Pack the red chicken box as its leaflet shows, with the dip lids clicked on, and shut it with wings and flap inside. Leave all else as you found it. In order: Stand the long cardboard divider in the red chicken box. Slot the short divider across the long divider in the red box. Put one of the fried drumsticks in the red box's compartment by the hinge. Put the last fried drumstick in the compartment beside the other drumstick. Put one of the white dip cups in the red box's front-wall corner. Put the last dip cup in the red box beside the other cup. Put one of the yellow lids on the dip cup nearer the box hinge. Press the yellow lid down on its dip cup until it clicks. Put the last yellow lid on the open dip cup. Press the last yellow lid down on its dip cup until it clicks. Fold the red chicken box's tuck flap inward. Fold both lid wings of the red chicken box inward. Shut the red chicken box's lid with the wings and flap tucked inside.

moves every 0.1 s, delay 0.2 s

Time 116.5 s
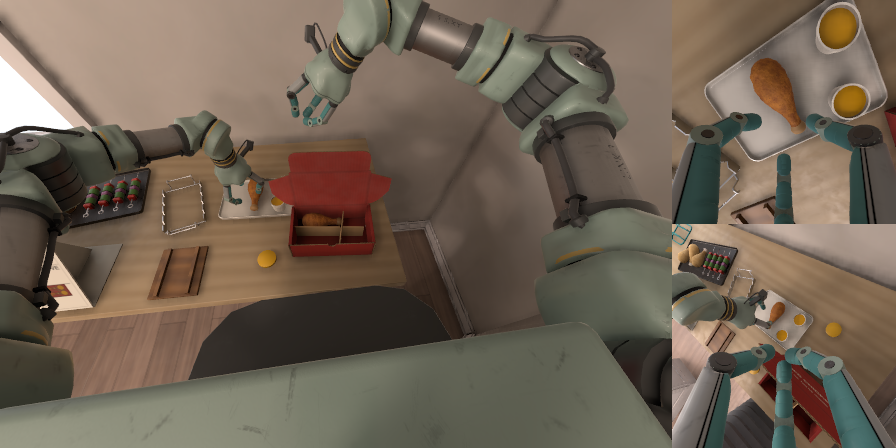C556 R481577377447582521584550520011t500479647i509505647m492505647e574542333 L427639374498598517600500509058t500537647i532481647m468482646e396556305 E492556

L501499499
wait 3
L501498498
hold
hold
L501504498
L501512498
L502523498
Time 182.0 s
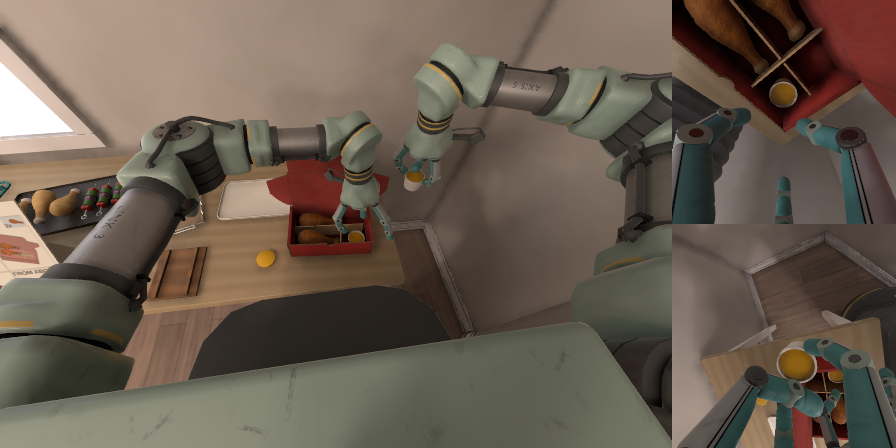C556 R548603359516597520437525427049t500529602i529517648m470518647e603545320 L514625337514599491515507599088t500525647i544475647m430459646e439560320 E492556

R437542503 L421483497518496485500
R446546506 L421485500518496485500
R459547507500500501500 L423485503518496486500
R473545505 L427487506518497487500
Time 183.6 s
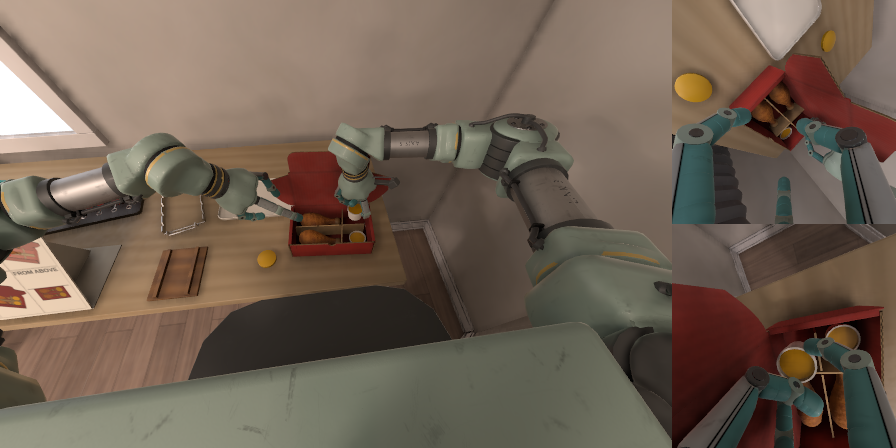C556 R516632358516597519437524426049t500529602i529517648m470518647e575565332 L462612340545582535499461592088t500525647i544475647m430459646e374566284 E492556

R502499499
L503499499
hold
hold
hold
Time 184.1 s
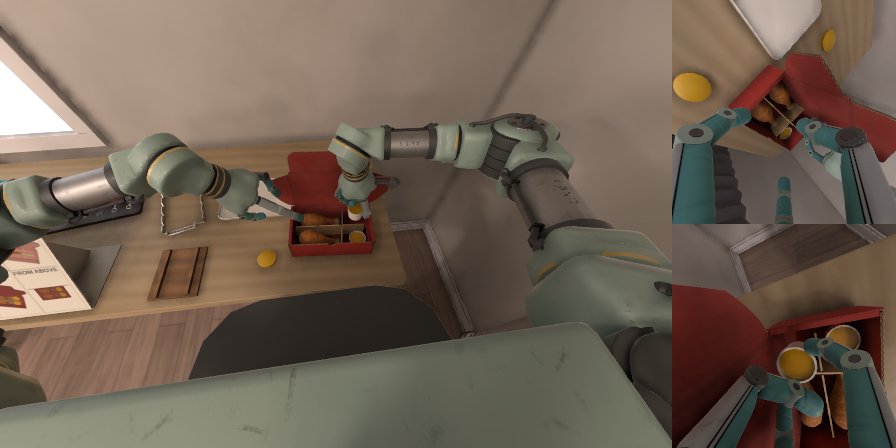C556 R516632358516597519437524426049t500529602i529517648m470518647e575565332 L462612340545582535499461592088t500525647i544475647m430459646e375566284 E492556

R500500500500497500500
R499503501500493500500
R498508501500489500500
R498513501500488500500
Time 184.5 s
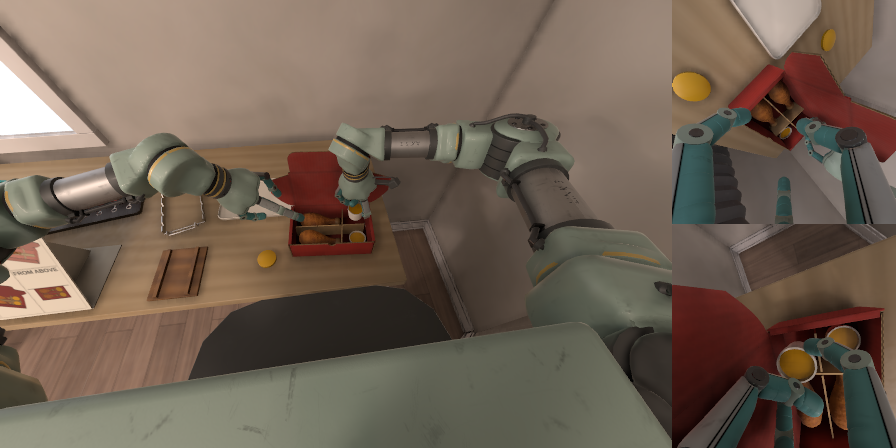C556 R516632358515597519438524426049t500529602i529517648m470518647e575565332 L462612340545582535499461592088t500525647i544475647m430459646e375566284 E492556

R499519501500491500500
R500522500
R500521499
R500516498
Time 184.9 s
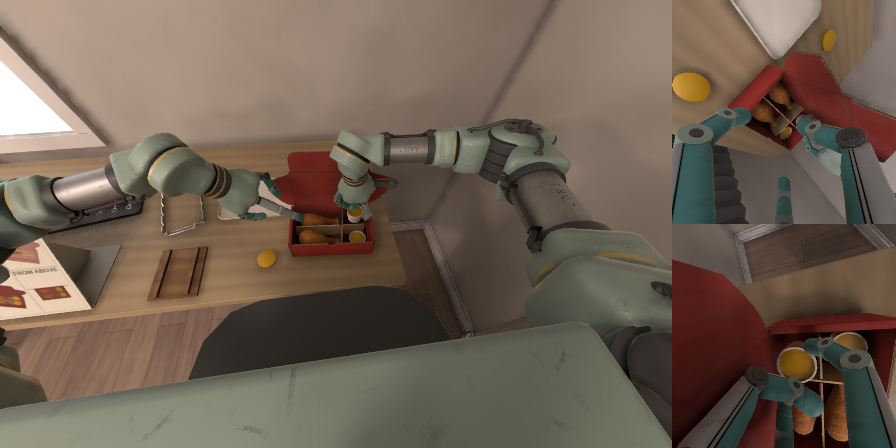C556 R515637359513597520447524419049t500529602i529517648m470518647e575567332 L462612340545582535499461592088t500525647i544475647m430459646e375566284 E492556

R499509496
R498504494
R496500493
R496499492500501500500e495498502
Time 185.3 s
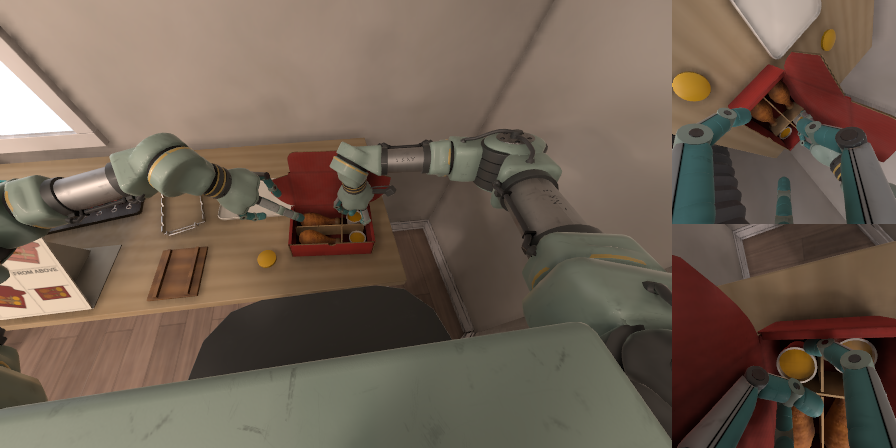C556 R515643359513597520447524418049t500529602i529517648m470518647e575571331 L462612340545582535499461592088t500525647i544475647m430459646e375566284 E492556

R498499494e496495502
R500500497e497494502
R503501500e499496501
R504503502
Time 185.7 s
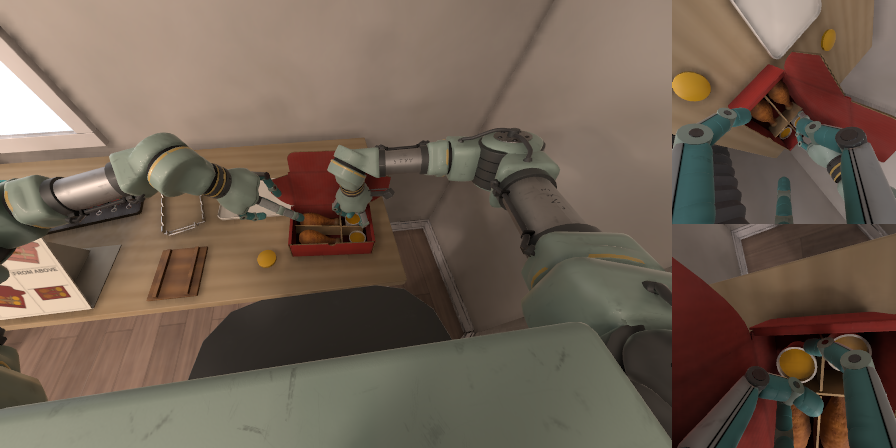C556 R514643357513597521447524419049t500529602i529517648m470517647e574571331 L462612340545582535499461592088t500525647i544475647m430459646e375566284 E492556

R506504503i495499499
R506504503
R506504502
R504503501m504500499
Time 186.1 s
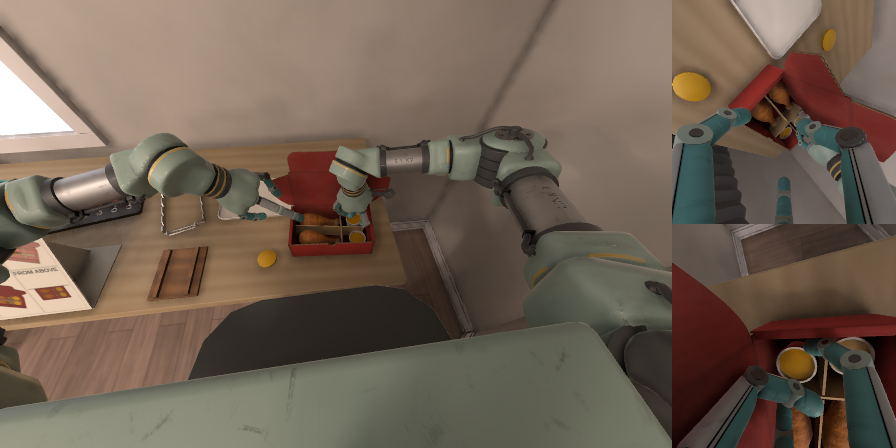C556 R515644358513597520447524419049t500529602i530517648m470517647e574570332 L462612340545582535499461592088t500525647i544475647m430459646e375566284 E492556

hold
hold
hold
Ri502501500m498501500
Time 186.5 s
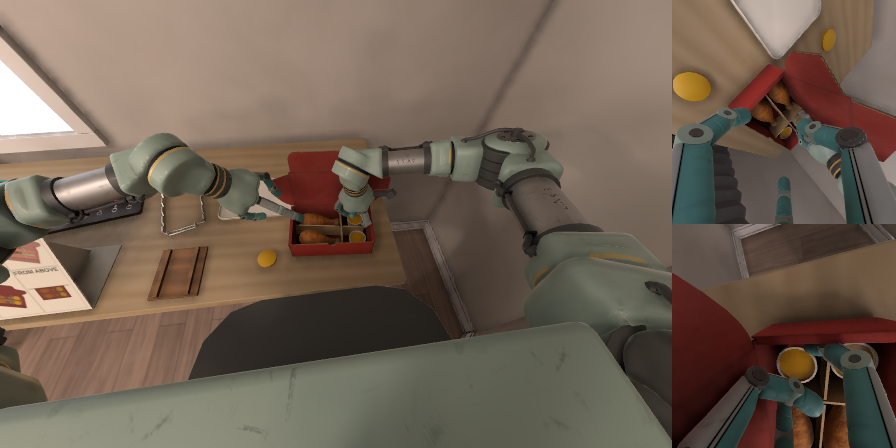C556 R516645359512597520447524419050t500529602i530517648m470518647e575570332 L462612340545582536499461592088t500525647i544475647m430459646e375566285 E492556

Ri504502500m496502500
Rm496502500
Ri504502500m496502500
Ri504501500m496502501
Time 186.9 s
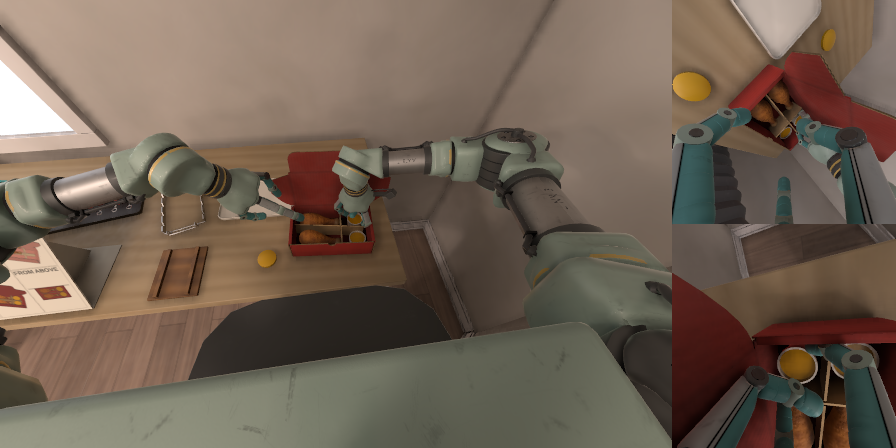C556 R516645359512597520447524419051t500529602i531518648m469518647e575571331 L462612340545582535499461592088t500525647i544475647m430459646e375566285 E492556

Ri504500501m497502501
Ri505499501m498501501
R501502499i505498501
Rm498501501
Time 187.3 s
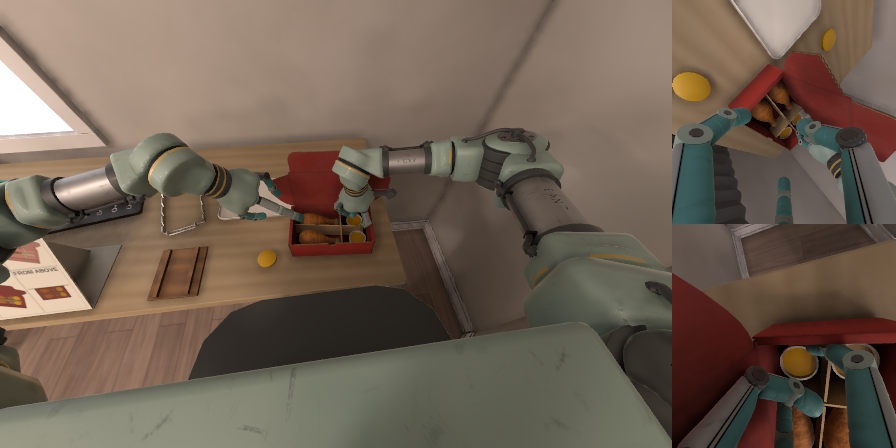C556 R516645359512597520447524419052t500529602i531519648m468519647e575571331 L462612340545582535499461592088t500525647i544475647m430459646e375566284 E492556

Ri504498500m498501501
Ri503498500
Ri502498499m496501501
Ri501498499m495502500
Ri501499499
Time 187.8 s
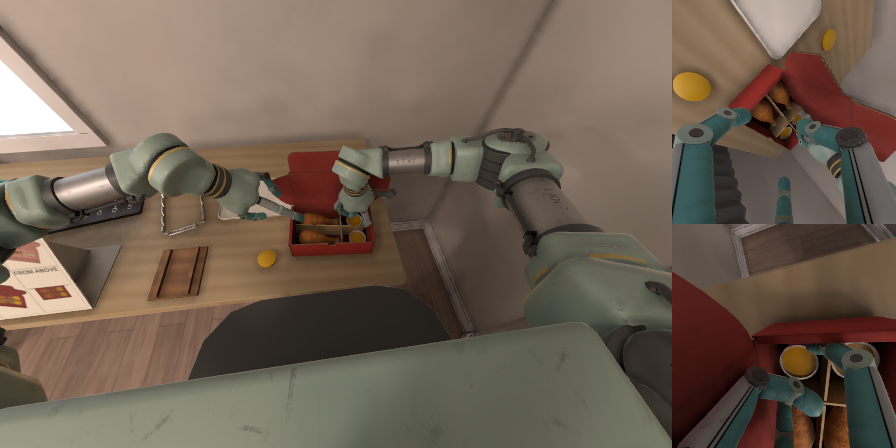C556 R516645359512597521447524419052t500529602i532518648m469518647e575571331 L462612340545582535499461592088t500525647i544475647m430459646e375566285 E492556

R502500500
R502498500i503500501m496503501
R502492500i503500501
R501484499m498503501
R501471499i503498501
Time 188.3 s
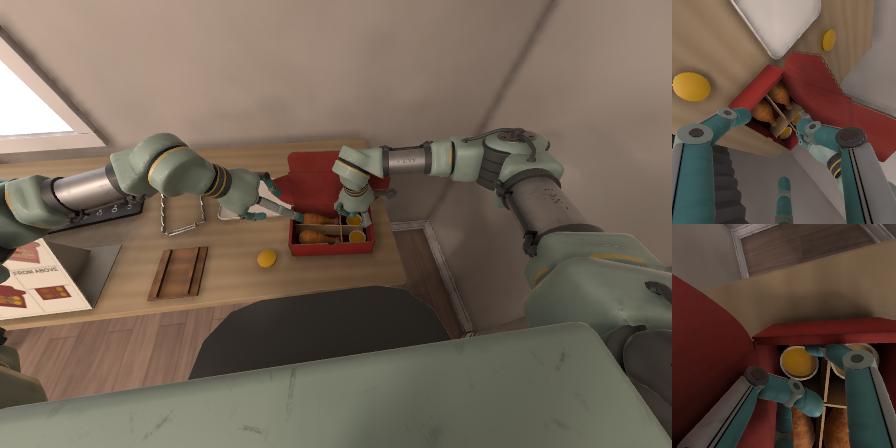C556 R516644359512597520446524419052t500529602i530519647m468519647e575571331 L462612340545582535499461592088t500525647i544475647m430459646e375566284 E492556

R501458498
R505448498i500499500
R510442496500501500500i499501499
R521441493500503500500i500502499
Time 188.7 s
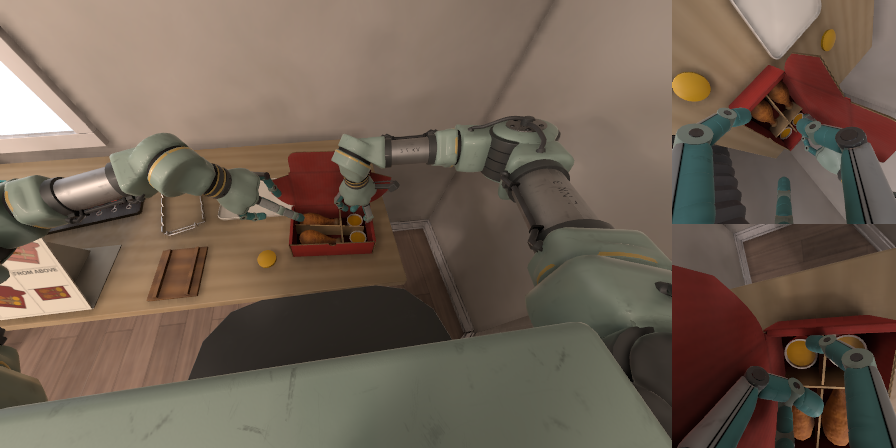C556 R516636359513597520447524419055t500529602i534517649m466521648e576566332 L462612340545582535499461592088t500525647i544475647m430459646e375566284 E492556

R534443491500505500500i500502499
R546447490500507500500i500501499
R555451492500508500500
R560455498500509500500
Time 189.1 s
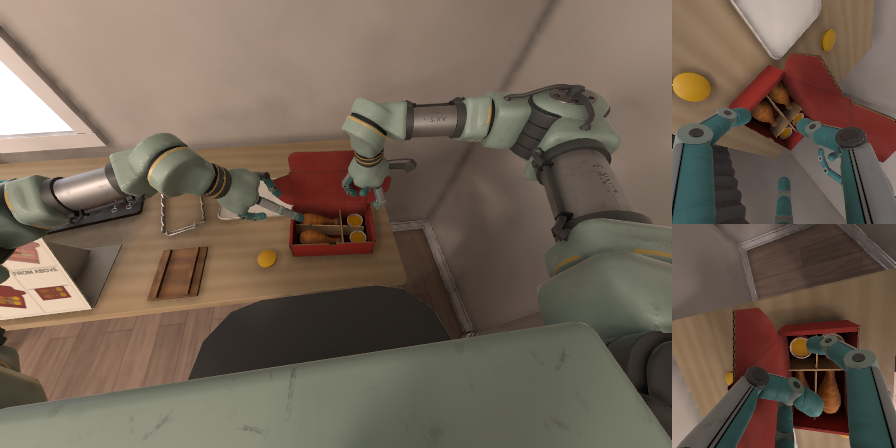C556 R523617357514597520444524421055t500529602i533519647m466521648e582554331 L462612340545582535499461592088t500525647i544475647m430459646e375566284 E492556

R561460507500509500500
R558469520500509500500
R553480534500509500500
R546494546500509500500
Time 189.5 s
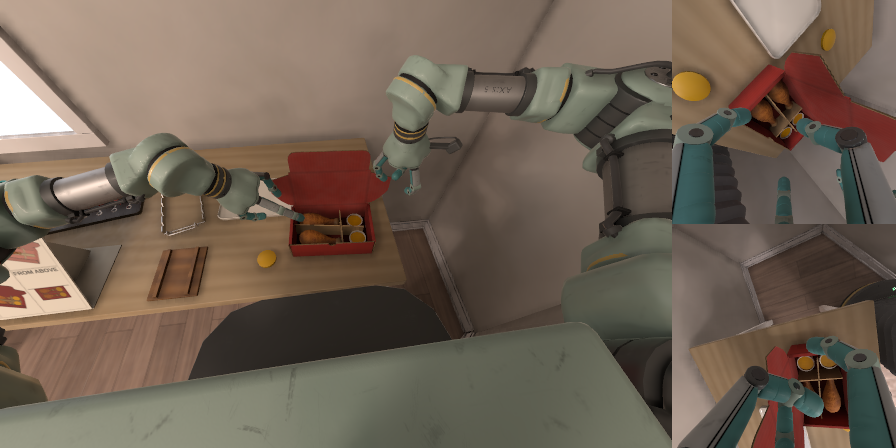C556 R542603357515597519437524427055t500529602i533519647m466521648e597544324 L462612340545582535499461592088t500525647i544475647m430459646e374566284 E492556

R537508556500509500500
R528519559500509500500
R520526557500508499500
R513527548501507499500
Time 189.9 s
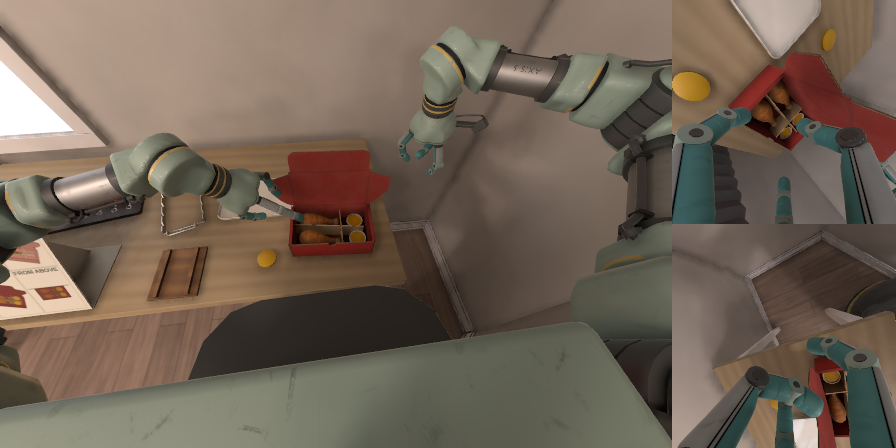C556 R556602372516597517429523433055t500529602i533519647m466521648e604542320 L462612340545582535499461592088t500525647i544475647m430459646e374566284 E492556

R508522535
R504515522502503500500
hold
L500498498
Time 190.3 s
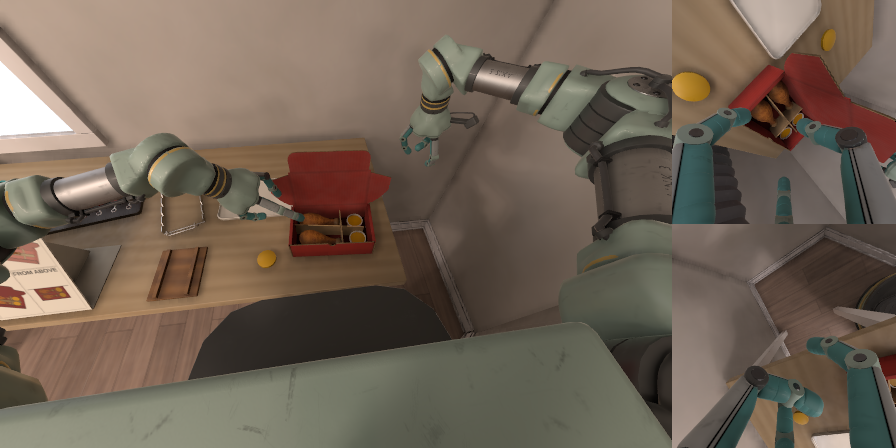C556 R561610387518597515425524439055t500529602i533519647m466521648e597547324 L462612340545582535499461592088t500525647i544475647m430459646e375566284 E492556

hold
hold
hold
hold
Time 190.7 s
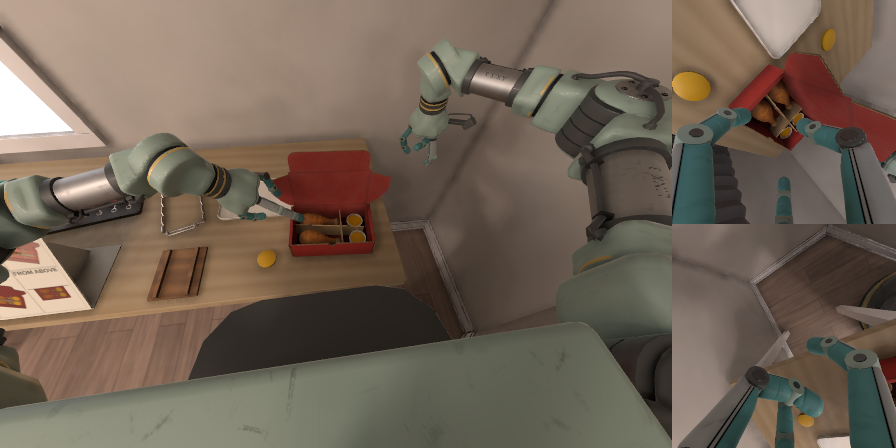C556 R561611390518597516424524440055t500529602i533519647m466521648e595549326 L462611340545582535499461592088t500525647i544475647m430459646e374566284 E492556

R500499499
B500500503
B501500511
B501500523
B502500535
B502500547
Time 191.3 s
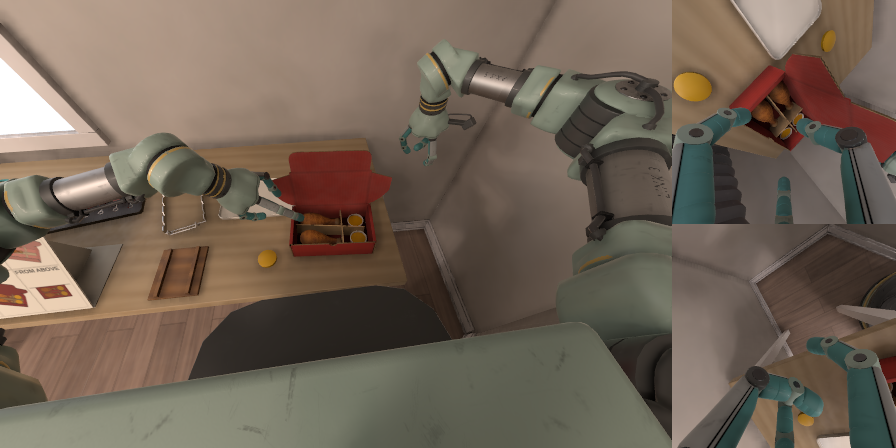C556 R561611390518597516424524440055t500529602i533519647m466521648e595549326 L462611340545582535499461592088t500525647i544475647m430459646e374566284 E492556

B503499558
B503499567
B503500573
B504500579
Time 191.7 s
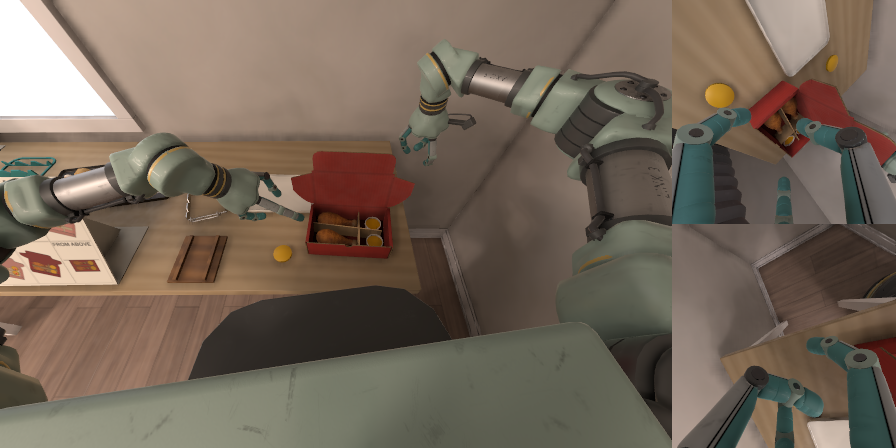C556 R561612390518597516424524440055t500529602i533519647m466521648e595549326 L462612340545582535499461592088t500525647i544475647m430459646e374566284 E492556

B504500582
B504499584
B504500583
B504499581
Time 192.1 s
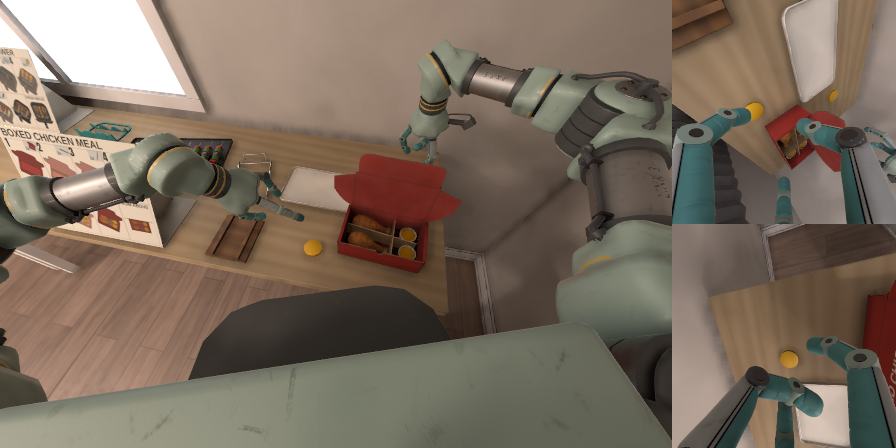C556 R561611390518597516424524440055t500529602i533519647m466521648e595549326 L462611340545582535499461592088t500525647i544475647m430459646e374566284 E492556

R500499498500500500500 B504500576
B503500569
B503500561
B502499552
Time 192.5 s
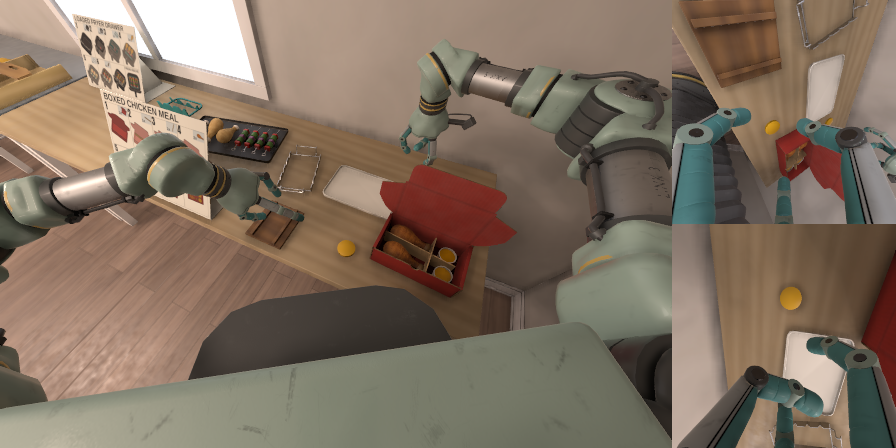C556 R561611390518597516424524440055t500529602i533519647m466521648e595549325 L462612340545582535499461592088t500525647i544475647m430459646e375566284 E492556

B502500541
B501500528
B501500515
hold
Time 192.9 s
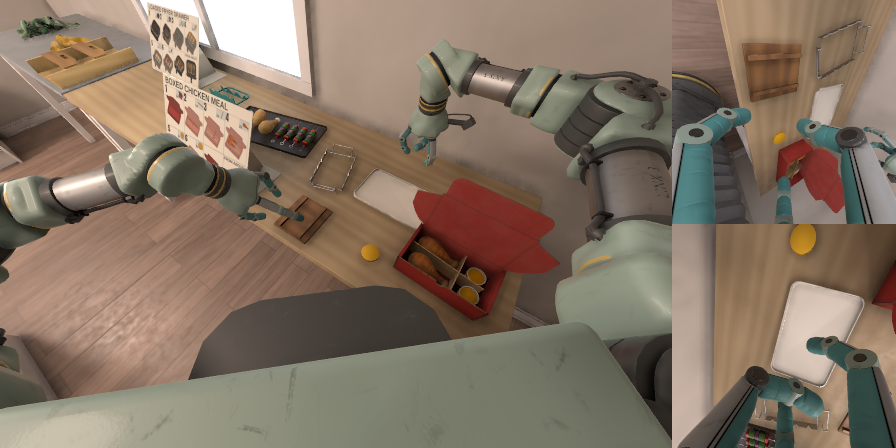C556 R561612390518597516424524440055t500529602i533519647m466521648e596549326 L462612340545582535499461592088t500525647i544475647m430459646e375566284 E492556

hold
hold
hold
hold
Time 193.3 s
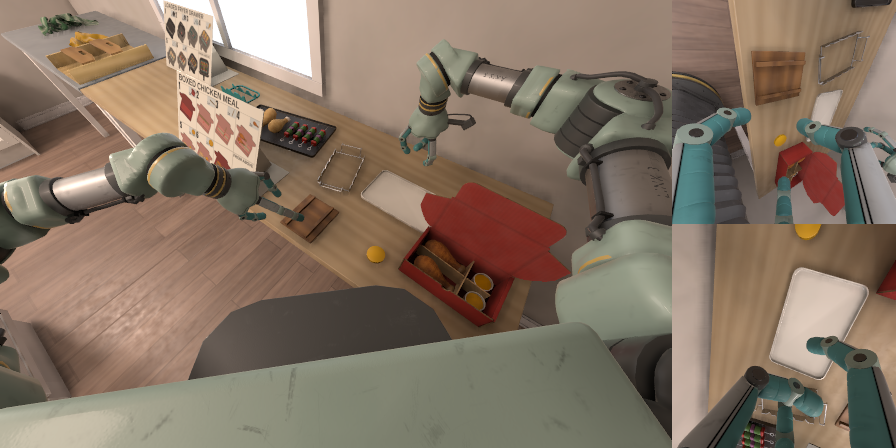C556 R561612390518597516424524440055t500529602i533519647m466521648e595549326 L462612340545582535499461592088t500525647i544475647m430459646e375566284 E492556

hold
Ri502501500m497500499
hold
hold
Rm497501500
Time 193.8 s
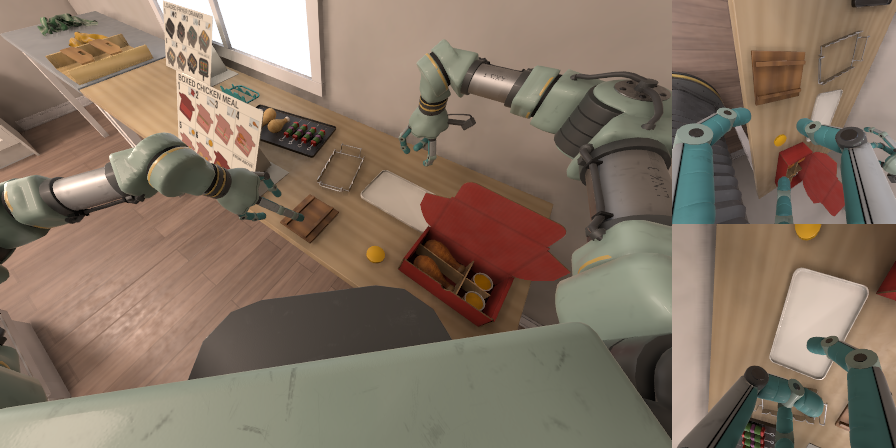C556 R561612390518597516424524440056t500529602i533519647m465521648e595549326 L462612340545582535499461592088t500525647i544475647m430459646e375566284 E492556

Rm497502500
Rm497502500
hold
hold
hold
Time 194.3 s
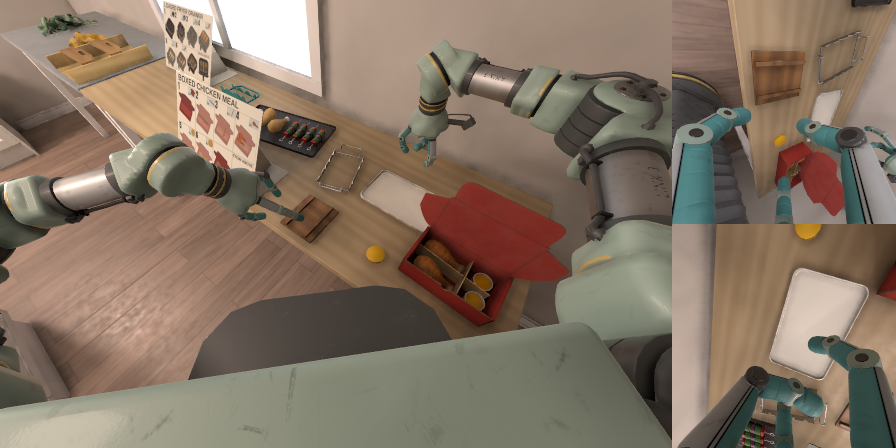C556 R561612390518597516424524440060t500529602i534520647m461523647e595549326 L462612340545582535499461592088t500525647i544475647m430459646e374566284 E492556

hold
R506501496
R514504493
R529509488t500499500
R541513483
